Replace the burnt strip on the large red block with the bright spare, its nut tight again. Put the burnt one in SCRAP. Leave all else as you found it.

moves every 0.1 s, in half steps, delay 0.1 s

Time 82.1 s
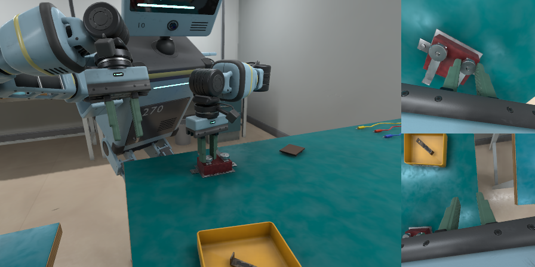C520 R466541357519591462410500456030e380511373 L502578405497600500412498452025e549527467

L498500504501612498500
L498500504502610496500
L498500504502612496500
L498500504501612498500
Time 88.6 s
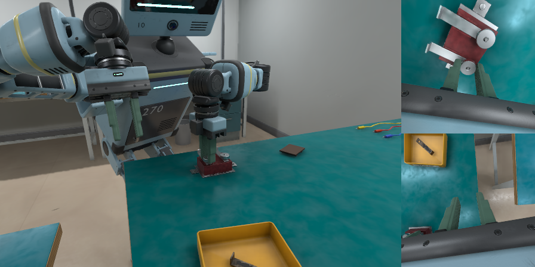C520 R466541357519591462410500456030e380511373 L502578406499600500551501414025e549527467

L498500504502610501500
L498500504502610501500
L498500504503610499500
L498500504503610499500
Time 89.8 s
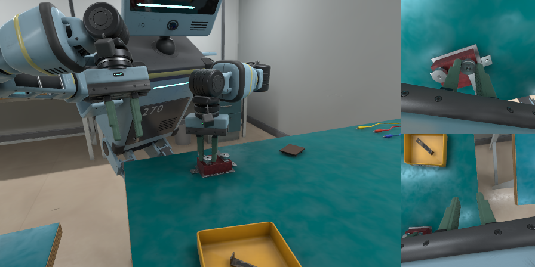C520 R466541357519591462410500456030e380511373 L502578405498600500405498531025e549527467

L498500504501564498500
L498500504501564498500
L498500504501564498500
L498500504501564498500
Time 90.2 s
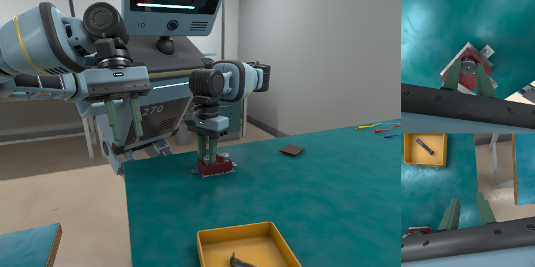C520 R466541357519591462410500456030e380511373 L502578405498600500431498572025e549527467

L498500504501564498500
L498500504501556498500
L500500500500492500500
hold
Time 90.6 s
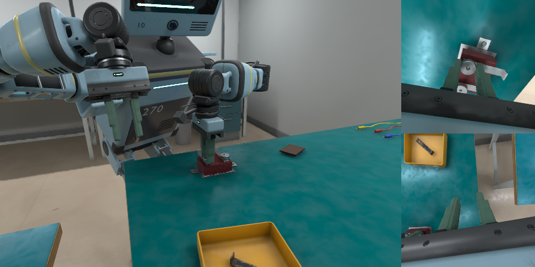C520 R466541357519591462410500456030e380511373 L502578405499600500467499594026e549527467

hold
hold
hold
L500500500500512500500
L500500500500524500500
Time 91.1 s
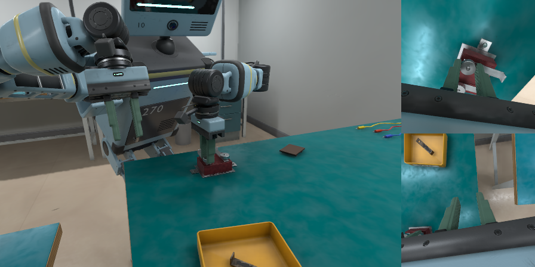C520 R466541357519591462410500456030e380511373 L502578405498600500456499590025e549527467

L500500500500522500500
hold
hold
L500500500500506500510
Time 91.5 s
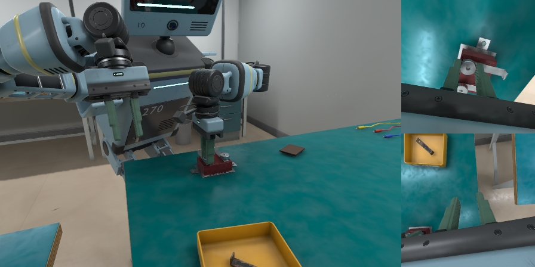C520 R466541357519591462410500456030e380511373 L502578405498600500465499594025e549527467

hold
hold
hold
L500496500
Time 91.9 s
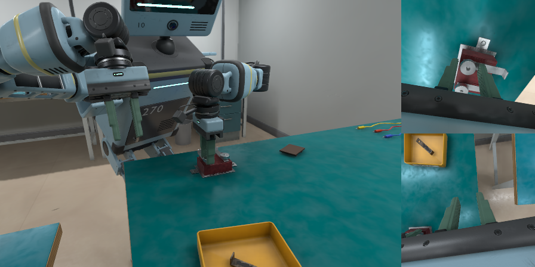C520 R466541357519591462410500456030e380511373 L502578405498600500467499594035e549527467

L499482502
L499464502498498499524
L500444509494496499500
L501430518487494500500
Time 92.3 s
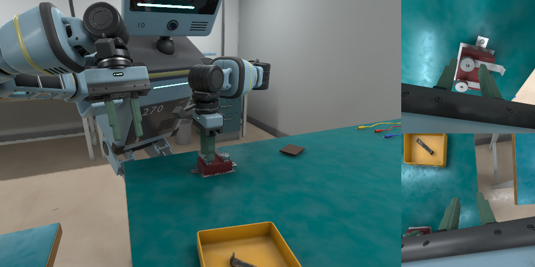C520 R466541357519591462410500456030e380511373 L502575406498600500467500594045e549525467

L500436529480490500500
L500452538474488499500
L500462539471488500500
L501468536473490501500
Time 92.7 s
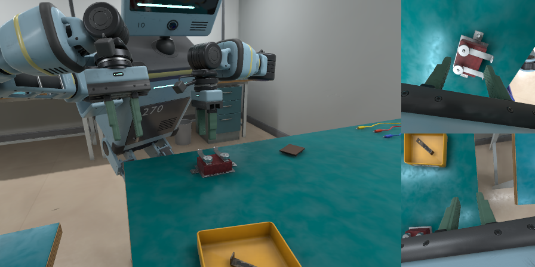C520 R466541357519591462410500456030e380511373 L502561412499599485461513591059e556519473

L501476527479492502500
L499486517487494500500
L498494508
L499498502499500502500
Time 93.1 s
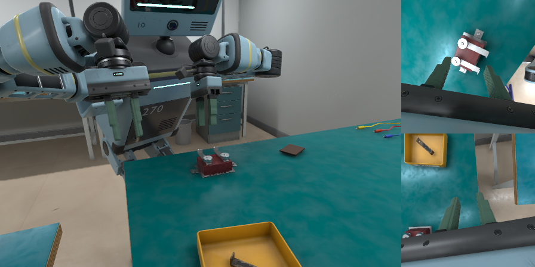C520 R466541357519591462410500456030e380511373 L502556418500595469455527585059e563517480

L500500500
hold
hold
L500500500
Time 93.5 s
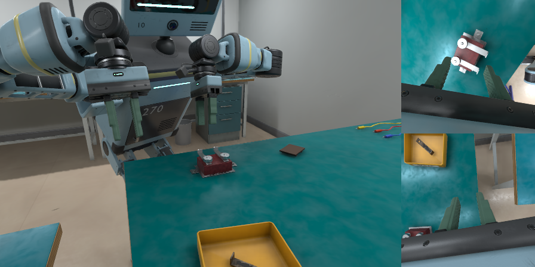C520 R466541357519591462410500456030e380511373 L502556418499595469454527585059e563517480

hold
hold
hold
hold
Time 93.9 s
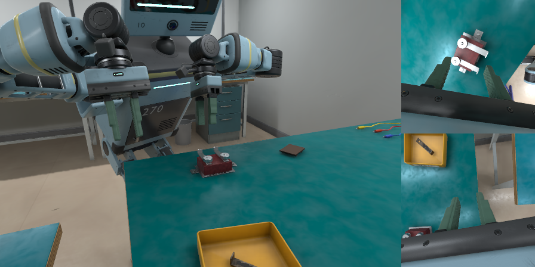C520 R466541357519591462410500456030e380511373 L502556418499595469454527585059e563517480

hold
hold
hold
hold
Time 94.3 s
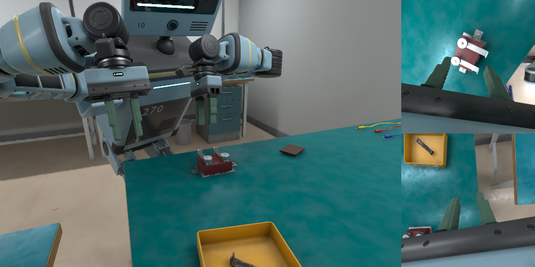C520 R466541357519591462410500456030e380511373 L502556418499595469454527585059e563517480

done
